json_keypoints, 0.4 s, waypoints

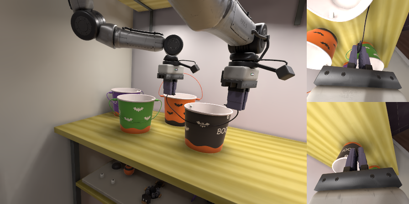R 230 -293 188, 0 0 -100, -93 36 0, 8. L 313 -48 188, 0 0 -100, -94 35 0, 9. Base. Camera -268 -313 275, 85 49 -21, 51 -86 6
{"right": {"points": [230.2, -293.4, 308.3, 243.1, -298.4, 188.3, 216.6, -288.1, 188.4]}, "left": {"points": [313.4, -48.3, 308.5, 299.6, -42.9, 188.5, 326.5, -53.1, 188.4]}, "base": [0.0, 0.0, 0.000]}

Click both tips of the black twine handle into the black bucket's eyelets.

{"right": {"points": [233.0, -294.6, 296.4, 241.8, -299.0, 176.4, 223.4, -290.2, 176.4]}, "left": {"points": [316.7, -51.4, 297.1, 307.3, -47.1, 177.1, 325.4, -55.7, 177.1]}, "base": [0.0, 0.0, -0.001]}
